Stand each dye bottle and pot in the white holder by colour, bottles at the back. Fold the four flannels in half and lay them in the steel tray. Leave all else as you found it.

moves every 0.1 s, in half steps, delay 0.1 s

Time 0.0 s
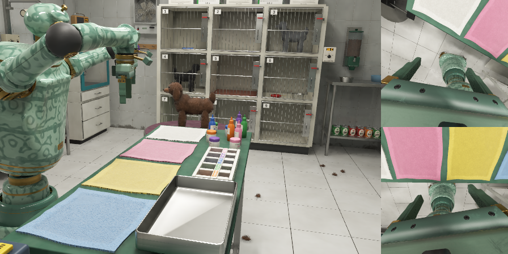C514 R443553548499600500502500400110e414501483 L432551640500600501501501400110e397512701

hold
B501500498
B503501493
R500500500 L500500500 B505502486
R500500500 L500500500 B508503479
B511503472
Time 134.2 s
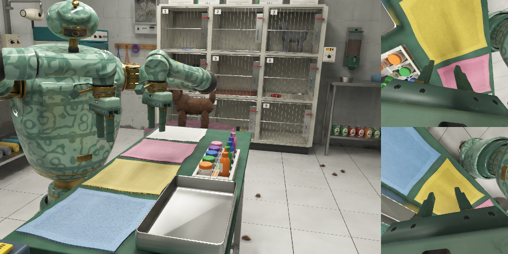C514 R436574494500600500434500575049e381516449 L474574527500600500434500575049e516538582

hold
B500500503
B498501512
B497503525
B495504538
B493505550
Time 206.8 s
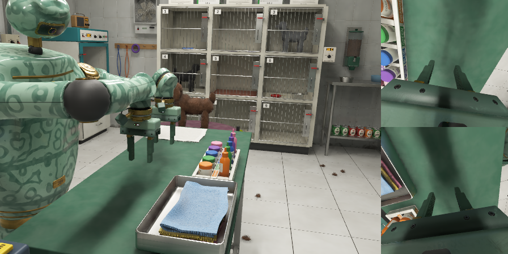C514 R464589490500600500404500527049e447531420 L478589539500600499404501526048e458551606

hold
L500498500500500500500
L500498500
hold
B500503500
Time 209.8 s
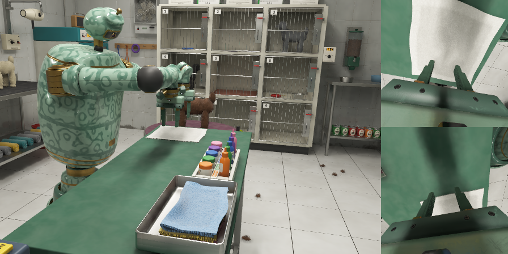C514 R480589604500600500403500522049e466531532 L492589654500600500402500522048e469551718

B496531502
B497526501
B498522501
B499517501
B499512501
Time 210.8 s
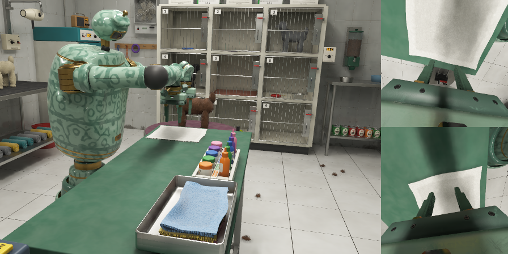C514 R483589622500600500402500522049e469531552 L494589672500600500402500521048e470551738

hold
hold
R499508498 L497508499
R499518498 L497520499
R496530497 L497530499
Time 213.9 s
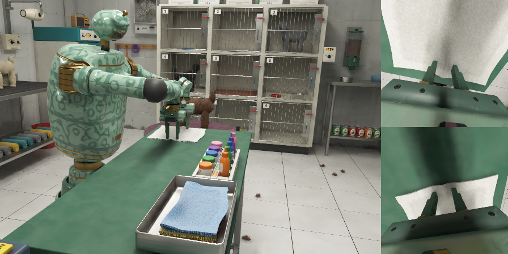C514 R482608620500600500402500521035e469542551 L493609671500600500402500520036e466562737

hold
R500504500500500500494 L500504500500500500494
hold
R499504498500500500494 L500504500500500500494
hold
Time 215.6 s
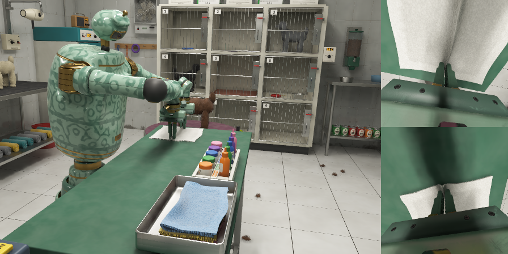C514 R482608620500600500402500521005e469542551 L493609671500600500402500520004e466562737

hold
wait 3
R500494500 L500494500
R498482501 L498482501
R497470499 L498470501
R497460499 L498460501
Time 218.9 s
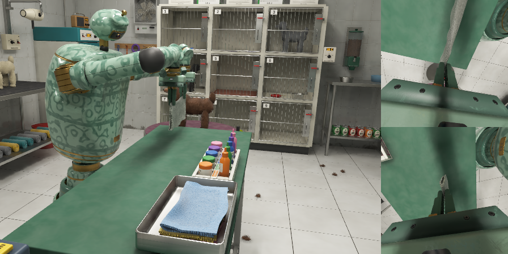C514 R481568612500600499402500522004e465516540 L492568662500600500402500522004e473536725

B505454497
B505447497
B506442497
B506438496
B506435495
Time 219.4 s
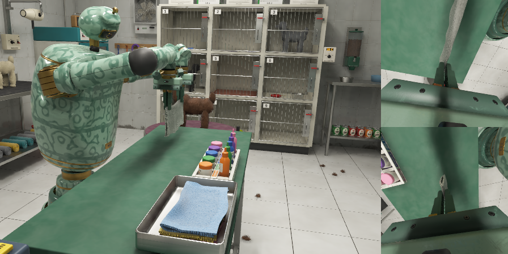C514 R478568586500600499403500523004e462516517 L489568636500600500403500523004e471536702

B506432495
B507431496
B507430496
B507431495
B506433495
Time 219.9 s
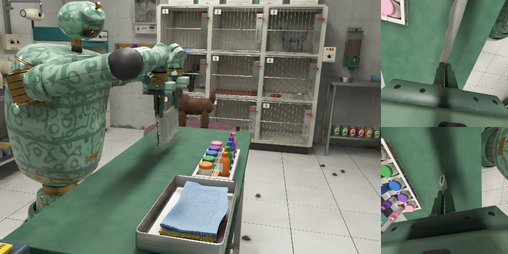C514 R472568547500600499403500524004e455516478 L485568597500600500403500524004e468536663

B506435496
B506439496
B506443496
B505449496
B504455497
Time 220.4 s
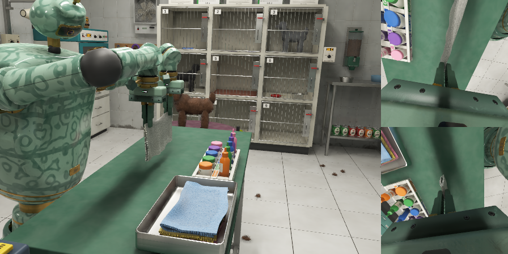C514 R466568507500600499403500526004e447516437 L479568558500600500403500526004e464536621

B503462498
B503469498
B503477498
B502485499
B501493500
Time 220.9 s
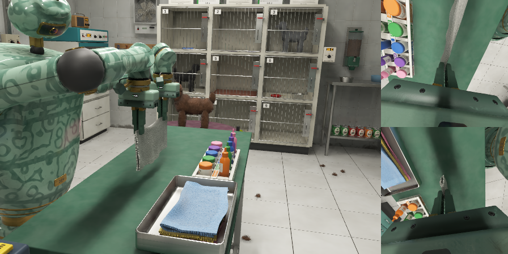C514 R463568490500600499404500527004e444516422 L477568540500600501404500527004e462536607

hold
hold
hold
hold
hold
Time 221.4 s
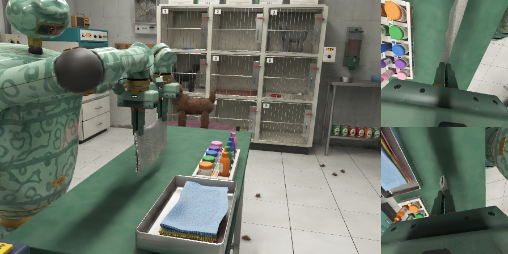C514 R463568489500600499404500527004e444516420 L477568539500600500404500527004e462536605

hold
hold
hold
hold
hold
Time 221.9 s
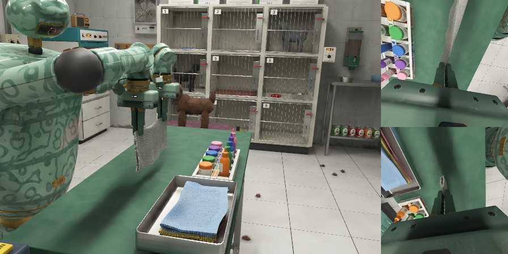C514 R463568489500600499404500527004e444516420 L477568539500600500404500527004e462536605

hold
hold
hold
hold
hold
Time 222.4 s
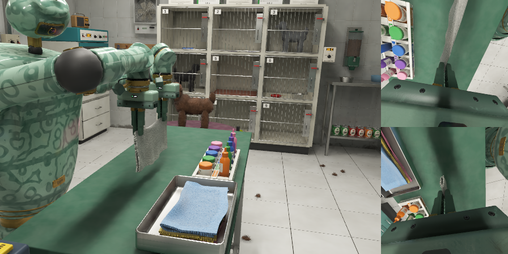C514 R463568489500600499404500527004e444516420 L477568539500600500404500527004e462536605

hold
hold
hold
R500498487 L500498487
R502496471499500498500 L500496471499500498500e517484479
R501496455 L499496456
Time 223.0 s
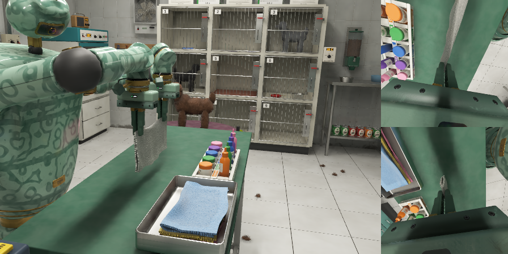C514 R463568487500600499404500527004e444516419 L477568537500600500404500527004e462536604

R501496446499498498500 L500494447498498496500
R503494441498498496500 L501494440
R505494436 L501494436498498496500
R504494434498498496500 L500494434
R504494432 L500494434498498496500
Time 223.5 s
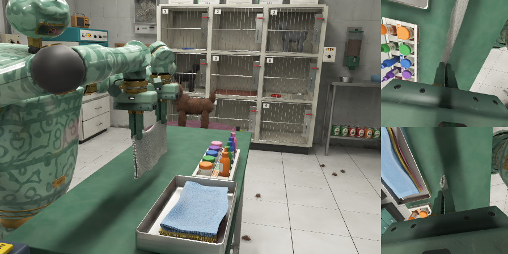C514 R464567471502600499403503525004e439515406 L477567521503600500403503525004e471532592

R504494434498498496500 L503494435
R505494436 L501494436498500496500e523496436
R503494435498500496500 L501494436498498496500e519498438
R504494434498500496500 L501494436498498496500e517496437
R504494434498498496500 L501492436498498496500e513494439
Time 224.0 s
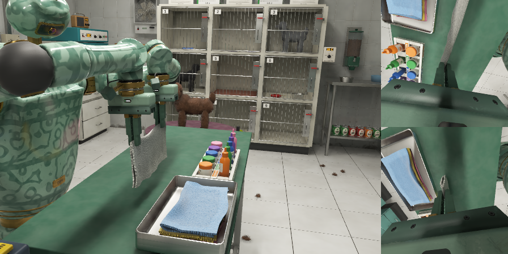C514 R465566453506600498403506524004e430514392 L478566503505600499403505524004e478530575

R504492434498498496500 L501494436497498495500e510492436
R507492435500498496500 L503494437e507494439
R511494438500498496500 L508494437497500495500e504498438
R520494440497498495500 L519494438497498495500e502502444
R531494444497500493500 L531494444497498493500e500504449
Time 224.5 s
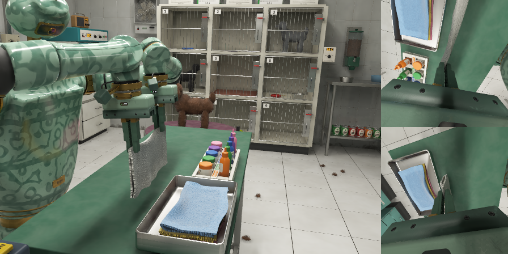C514 R468564435509600498403509522004e420514381 L480564485509600498403509522004e481528557

R541496452497500493500 L541494452498500490500e498508454
R551494458498500492500 L549494459498500490500e497512461
R557494467498500490500 L557496467496500491500e498516468
R561496474498500490500 L562498473496500491500e498518472
R562496477498500490500 L564496477498500490500e497518470
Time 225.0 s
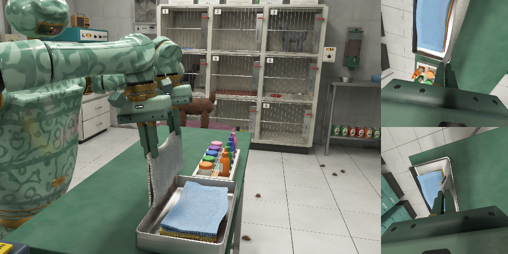C514 R481563423516599496404516522004e418514379 L493564473516599496404516521004e480530544

R562496477497500488500 L564496477497500488500
R561498476497500488500 L562498477497500488500
R562498477498500490500 L565498478497500488500
R563502479498500490500 L566502480497500488500
R564506481497500488500 L566506480497500488500
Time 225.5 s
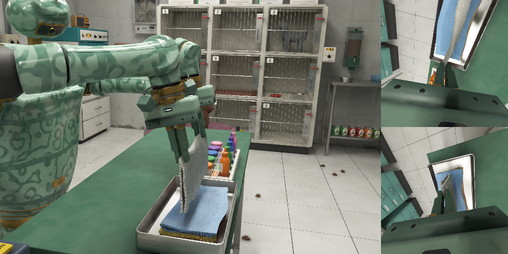C514 R499563417524597494405524521004e423515384 L511563467524597495405524521004e479535535

R563510484497500488500 L565510483497500488500
R560516487497500488500 L562514486497500488500
R549524491498500490500 L550522490497500488500e490526478
R535528495498500492500 L537528494e491528486
R519528498 L519530498499500494500
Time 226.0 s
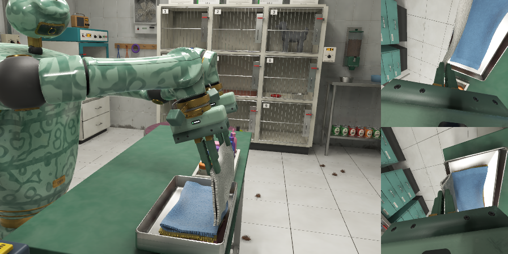C514 R514568412532595492408533521004e430519390 L526568463532595493408532520004e476539527

R504526500 L507526501
R498512501
L499502503
hold
hold
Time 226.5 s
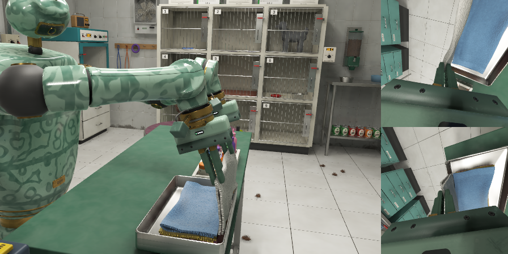C514 R516573412533594492408534521004e431522390 L528573463533594493408534520004e476543526

hold
hold
hold
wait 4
R495502503 L495502503
R491508504501498497500 L491506504
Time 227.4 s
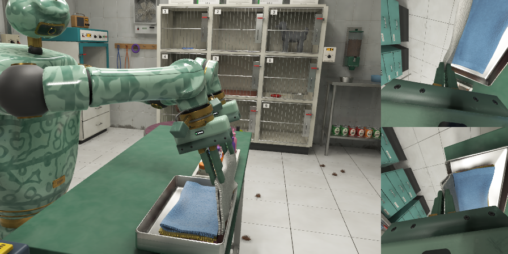C514 R516573412533594492408534521004e431522390 L528573463533594493408534520004e476543527

R487512506 L487510506498500501500
R484512508 L483512506
R481512507 L481514507
R480514505 L479516508
R480516505 L479516508
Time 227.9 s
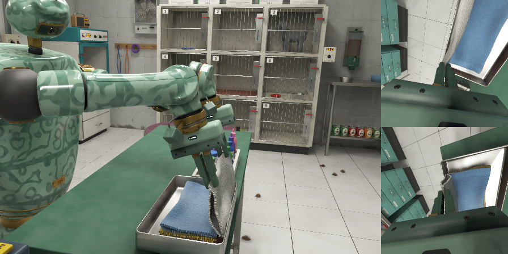C514 R512576414534594493408535520004e429524387 L524576464533594492408534520004e477546530

R478518506 L480516505
R478518506 L480516505
R479516503 L480516505
R480516505 L480518505
R481518507 L480518505
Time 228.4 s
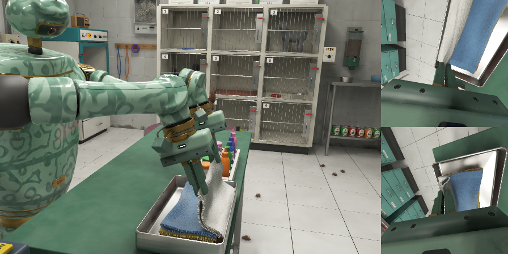C514 R507581415534594493408535520004e426526384 L519581465533594492408534520004e477551534

R482518504 L480516505
R482518504 L481518507
R480518505 L482518504
R480516505 L482518504
R480516505 L480516505
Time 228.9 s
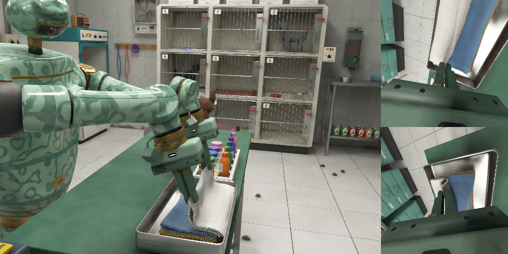C514 R502586416534594493408535520004e424529381 L514586466533594492408534520004e477555537

R480518505 L480516505
R480518505 L480518505
R480518505 L480518505
R480516505 L480516505
R480516505 L481516507
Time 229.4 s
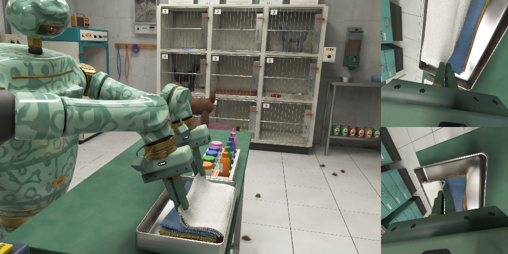C514 R497591417534594493408535520004e422531379 L509591468533594492408534520004e476559540

R480516505 L481516507
R480518505 L480518505
R482516504 L482516504
R484512503 L484512503
R488508503 L488508503
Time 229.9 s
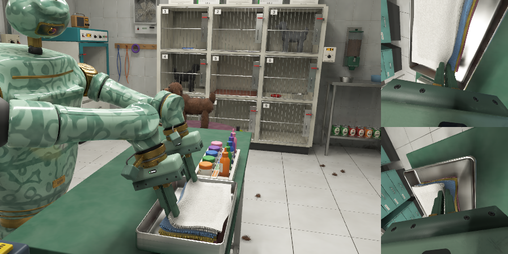C514 R491596419534594493408535520004e419533376 L503596469533594492408534520004e475562543

R490506502 L490506502
R495504503 L495504503
hold
hold
hold
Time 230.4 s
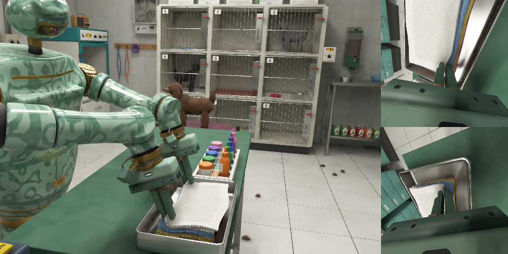C514 R490598419534594493408535520004e419534376 L502598469533594492408534520004e475563543

R497498499500500500510 L497498499500500500510
R496496500500500500515 L496496500500500500516
R496494502 L496494502
R496494502 L496494502
R495494503 L495494503
R494494501 L494494501
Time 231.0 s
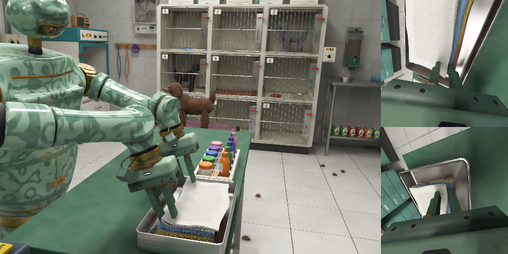C514 R489597419534594493408535520019e418533376 L501597469533594492408534520020e475562543

R494492501 L492494502
R492490502 L492490502
R490486502 L491486504
R488482503 L488482503
R486478504 L488478503
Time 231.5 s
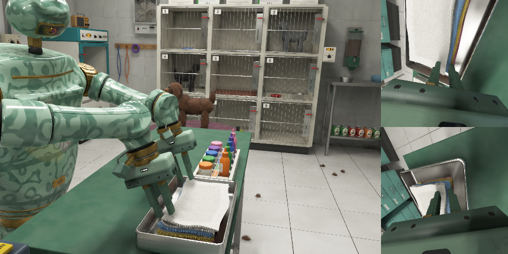C514 R487594420534594493408535520019e417532375 L499594470533594492408534520020e476560544

R486474504 L486472504
R486468504 L484468503e506482499
R482466504 L482466504
R480466505 L480464505
R478468506499500503507 L476464509501500502508
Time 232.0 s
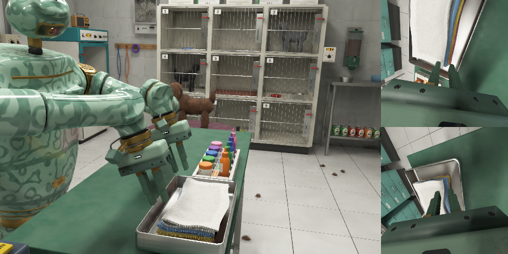C514 R484587421534594493408535520019e415528374 L496587471533594491408534520020e478556544

R472464511500500504500 L467460520502500504500
R463460520501500506517 L461456534503500507518
R454458530502502510500 L455458550504502514500
R450462539503502516520 L453464564506502517520
R448466544505500520500 L454468572505500520500
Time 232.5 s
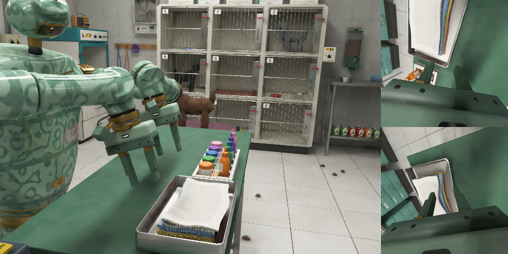C514 R475577425530595493407531521044e413522373 L487576478528596493407529521047e481543550

R447468547506500522521 L456470571506500522520e499464558
R446468550506500522500 L457470573506500522500e495468560
R448470549504502522516 L457472573508502521515e491468562
R452474544503502521500 L461474567507502519500
R459476539504500518509 L465476558506500517508
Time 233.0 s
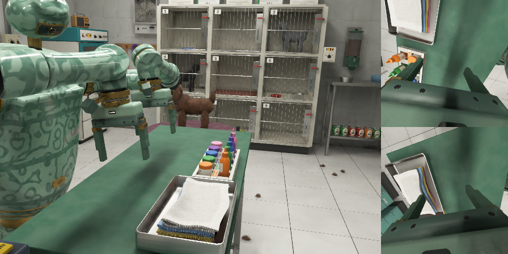C514 R461569437511599497403511522101e417516378 L475568497511599497403511523102e480533567

R468482530504500514500 L472482544504500514500
R477486522502500510500 L480486532502500510500
R487492510 L488492517
R495496504501500502500 L496498506
hold
